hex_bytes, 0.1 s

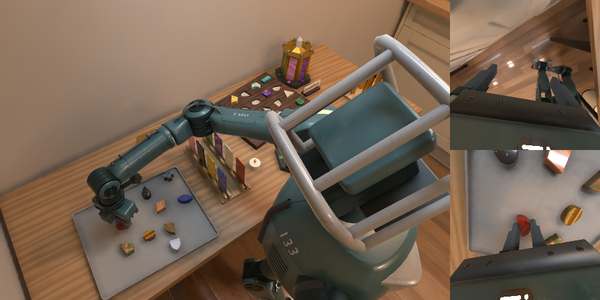R -296 897 441, -1 100 0, 90 0 -44, 21. L -110 690 -55, 0 100 0, 10 0 100, 110. Base. Camera 922, 0 78 62, 100 0 0

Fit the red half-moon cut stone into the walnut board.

7FF80078D800800800FFF800800800800800800000800800800
